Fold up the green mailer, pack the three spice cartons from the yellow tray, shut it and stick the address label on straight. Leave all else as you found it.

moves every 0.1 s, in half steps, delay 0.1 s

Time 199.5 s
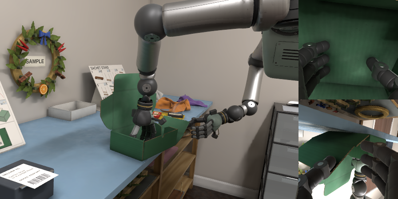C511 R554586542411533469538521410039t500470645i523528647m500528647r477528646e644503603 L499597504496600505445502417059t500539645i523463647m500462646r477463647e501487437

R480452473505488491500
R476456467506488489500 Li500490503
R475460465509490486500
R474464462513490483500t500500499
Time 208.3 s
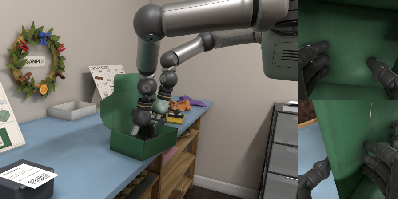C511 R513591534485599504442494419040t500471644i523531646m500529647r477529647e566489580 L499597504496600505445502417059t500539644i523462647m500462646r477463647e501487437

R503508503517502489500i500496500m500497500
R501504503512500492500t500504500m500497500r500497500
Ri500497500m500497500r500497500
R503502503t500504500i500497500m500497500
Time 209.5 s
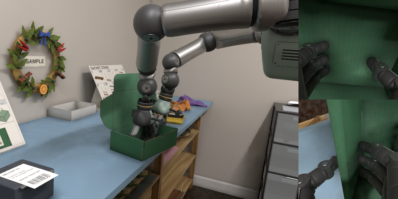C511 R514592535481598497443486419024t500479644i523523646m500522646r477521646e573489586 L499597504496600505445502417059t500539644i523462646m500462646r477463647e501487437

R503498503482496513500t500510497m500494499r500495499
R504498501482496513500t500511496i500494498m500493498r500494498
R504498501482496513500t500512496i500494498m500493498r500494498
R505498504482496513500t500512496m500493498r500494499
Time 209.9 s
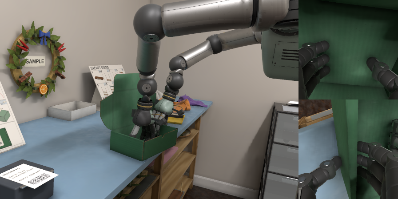C511 R515592536471594484447470420019t500482643i523520646m500519646r477518646e583491594 L499597504496600505445502417059t500539644i523462646m500462646r477463647e501487437

R505498504482498513500t500513496i500494499
R505500504482498513500t500513495i500493498m500492497r500493498e544506521
R505500504482496513500t500514495i500492498m500491497r500492497
R504498501488498508500i500490497m500489497r500490497
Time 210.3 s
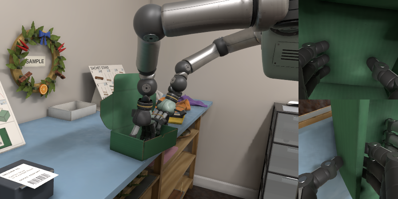C511 R515592537463589472452456424017t500484643i523520646m500519646r477518646e593493599 L499597504496600505445502417059t500539644i523462646m500462646r477463647e501487437

Rt500514494m500488496r500489496
hold
Rt500516494i500488496r500488496
Rt500516493m500487495r500488495 Li500493503
hold
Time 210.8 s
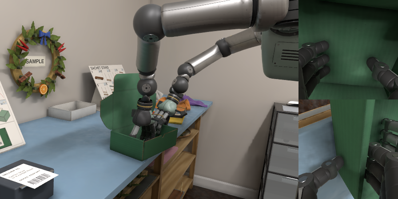C511 R515592537461586467455451426016t500485643i523520647m500519647r477518647e596494600 L499597504496600505445502417059t500539644i523462646m500462646r477463647e501487437

Rt500512495i500491497m500490497r500491497
Rt500504499i500498499m500497499r500497499
Rt500499500i500501500m500501500r500501500
hold
Rt500499500i500501500m500501500r500501500
Rt500499500
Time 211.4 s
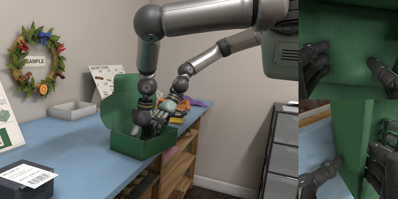C511 R516591537460586467455450426021t500482643i523522647m500521647r477520647e597493600 L499597504496600505445502417059t500539644i523462647m500462646r477463647e501487437

R500502500503500497500
R500502496512502490500m500500499r500500499 Li500492502
R496502492524504481500i500499499
R493502491530504477500t500500499
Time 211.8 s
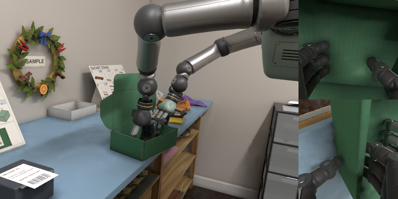C511 R516592537464589473452457424023t500482643i523523647m500522647r477521647e594493599 L499597504496600505445502417059t500539644i523463647m500462646r477463647e501487437

R491502490532504478500
R493502491529506479500m500499500
R493500491529506479500
R491502490532504478500t500500501r500499500e412486422
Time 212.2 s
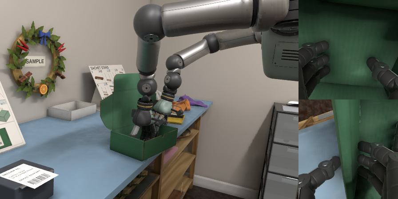C511 R515592536479598494444483419025t500480643i523523646m500522647r477521646e577490589 L499597504496600505445502417059t500539644i523462646m500462646r477463647e501487437

R491502490529504479500t500505499i500497499m500496499r500496499e419488419
R494500493520504486500t500514495i500492498m500492497r500492497
Rt500525490i500488497m500488496r500488496
Rt500526488r500489496 Li500493503
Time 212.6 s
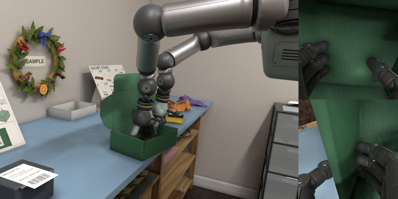C511 R514592535492599513441505420021t500480644i523519645m500518645r477517645e562488575 L499597504496600505445502417059t500539644i523461646m500462646r477463647e501487437

R497498497500500500500t500525488i500491497m500490497r500490497
R495498496t500525488i500490497r500490497
hold
hold
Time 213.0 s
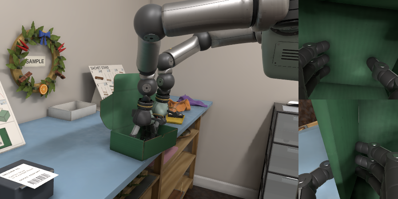C511 R514592536492599513441506420018t500482643i523518645m500518645r477516645e562488574 L499597504496600505445502417059t500539644i523463646m500462646r477463647e501487437

hold
R495496496494500504500
R497496497488498510500
R497494497482496513500
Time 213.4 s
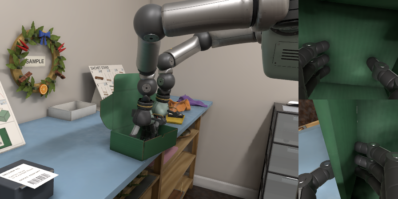C511 R514592536490599511441503419016t500482643i523517645m500516645r477516645e563488576 L499597504496600505445502417059t500539644i523462646m500462646r477463647e501487437

R497494497482496515500
R498492495482498515500t500521489i500493498
R498492495480498514500t500522490i500492498m500491498r500489497 Li500491502
R498490493480496514500t500521490i500492498
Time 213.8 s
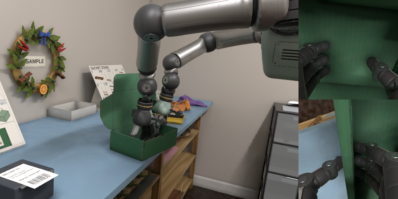C511 R515593537480598496443485419010t500486642i523515645m500514645r477514645e574490587 L499597504496600505445502417059t500539644i523463647m500462646r477463647e501487437

R498490495480496514500m500491498 Li500490502
R498490493479496516500t500521489i500492497m500491497r500489496
R498490493479496516500m500491497r500489496
R498490495479496516500t500520489i500494498
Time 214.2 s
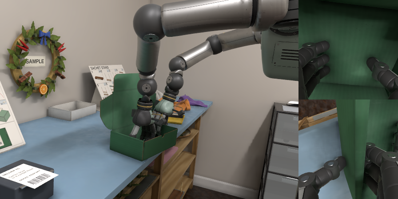C511 R516593537472595485447472420004t500489642i523511644m500511645r477511645e582491593 L499597504496600505445502417059t500539644i523463646m500462646r477463647e501487437

R500490496481498516500r500490496
R500490496481498516500i500493498m500492497r500489496e545502523
R499490497479496516500t500520490r500488495e544502521
R499490497485496511500i500492497m500490496
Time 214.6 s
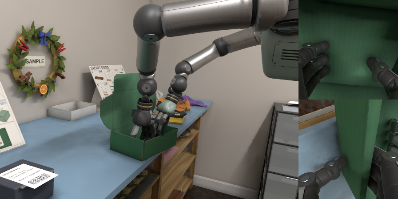C511 R516593538464589472452456424004t500490641i523512645m500512646r477512646e592493599 L499597504496600505445502417059t500539644i523462646m500462646r477463647e501487437

hold
Li500491503
R498490495497500503500
hold
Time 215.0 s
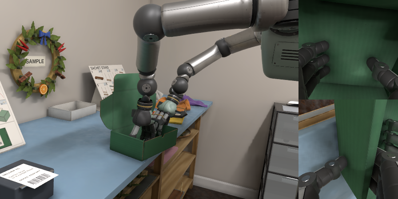C511 R516593538462587468454452425004t500490642i523512646m500512646r477512646e596493600 L499597504496600505445502417059t500539644i523462646m500462646r477463647e501487437

Ri500491496r500486493
hold
R496492494508502496500
R496494494520504486500 Li500490503
R496496494529504479500 L501498496
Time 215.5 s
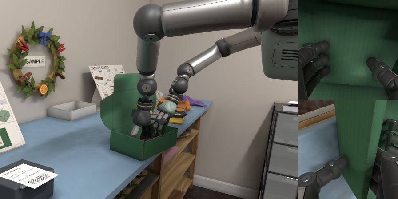C511 R516593538463588470453454424004t500491641i523512646m500512646r477512646e595493600 L499597504496600505445502417059t500539644i523462646m500462646r477463647e501487437

R496498494533506476500 L501470496e498474510
R489498500525500484500 L501442496e494458500
R479498509511492493500 L504422491499504504500i500505498
R471498515503486499500 L505418487499506502500i500508498
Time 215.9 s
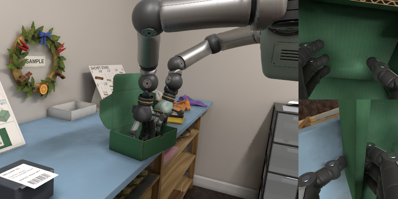C511 R514593538477597490448479418003t500490642i523512645m500512646r477511645e579490591 L498589503494600504445500417059t500539644i523453649m500462646r477463647e499479435

R469500514502484501500 L505422487499506502500t500503501i500505498m500498501r500497500
R465500513502484501500 L508438490500518500500m500498501
R465500513500484500500 L516464497500536500500t500501500i500502499m500499500r500499500
R465500513500484500500 L521478501500546500500t500503500i500498500m500497500r500497500
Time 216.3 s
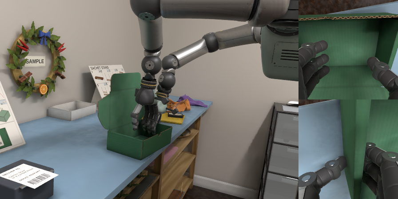C511 R507593541478597488458480412003t500490642i523512645m500512646r477511645e575489588 L500574501494600504435500424063t500541645i523460647m500460647r477461647e498471431

R468500512500484500500 L524482505502550501500t500501500i500500499m500500499r500499500e501476503
R478500507500488500500 L525484503503550499500t500504500i500496500m500496500r500496500
R490500503502494501500 L525484503501548498500t500501500i500500499m500500499r500499500
L530486500500554500500t500504500i500496500m500496500r500496500
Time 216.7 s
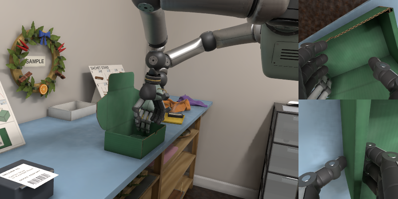C511 R501593543480597485466479408003t500490642i523512645m500512646r477511645e573488586 L504571502496600507414500448065t500542645i523459647m500459647r477459647e498467431

L537490499502562501500t500501500i500499500m500499500r500499500
L542494496502566501500t500504500i500496500m500496500r500496500
L543494495502566501500t500502500i500499500m500499500r500499500
L542494496502566501500t500504500i500496500m500497500r500496500e504482508
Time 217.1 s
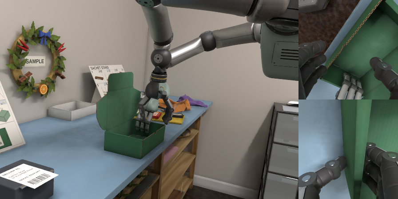C511 R501592543480597486467480408003t500490642i523513645m500512646r477511645e572488586 L513569502500600510400500498071t500545645i523456646m500456647r477456647e498464431

L542494496501568498500t500506500i500494500m500494500r500494500e505478510
Re495498496 L544494521501550498500t500509500i500491500m500491500r500491500
L542494558500524500500t500508500i500492500m500492500r500492500
L542496582i500495500
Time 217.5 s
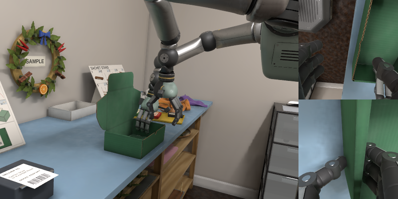C511 R501592543480597486467480408003t500490642i523513645m500512646r477511645e572487586 L522568506504599510408500538084t500551645i523449647m500450647r477449647e500460439

L541500586
L528498562
L513498522
L504498501
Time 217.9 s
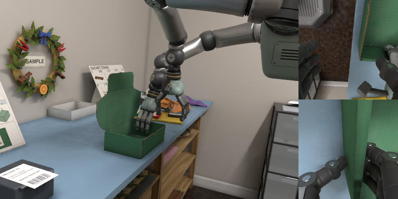C511 R501593543480597486467479408003t500491642i523513645m500512646r477511645e572487586 L529568521504600509408500539091t500555645i523446647m500446647r477446647e505462451

hold
hold
hold
hold
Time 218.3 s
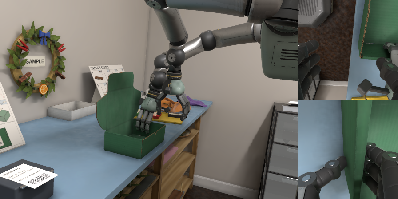C511 R501593543480597486467480408003t500491642i523513645m500512646r477511645e572487586 L529567521504599509408500539091t500555645i523446647m500446647r477446647e505462451

L501498496
hold
hold
R501500498499500502500 L501502498
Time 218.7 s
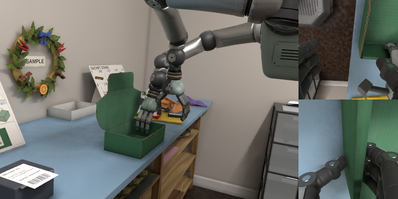C511 R501593543480597486467480408003t500491642i523513645m500512646r477511645e572487586 L529567521504599509408500539091t500555645i523446647m500446647r477446647e505462451

R503500499492500504500t500515493i500492497m500491497r500490496 L505514508
R502502501487500506500t500513494i500493498m500493497r500491496 L511528521
R502502501485500507500t500511495i500494498m500494498r500492497 L514536525
R502500501485500507500t500510496i500495499r500492497 L511534521
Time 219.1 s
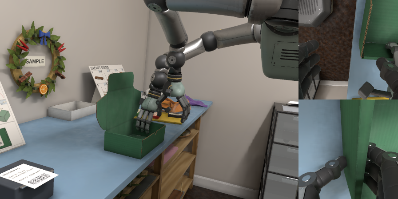C511 R501593543478596481467474409004t500490642i523513645m500512646r477511645e575488588 L530571523504599510408500539091t500555645i523446647m500446647r477446647e506465454

R502500501490500505500t500509497m500494498r500492497 L508528514
Rt500508497i500495498 L504524506
Rt500507497r500492497 L503522499
Rm500494498 L500520496
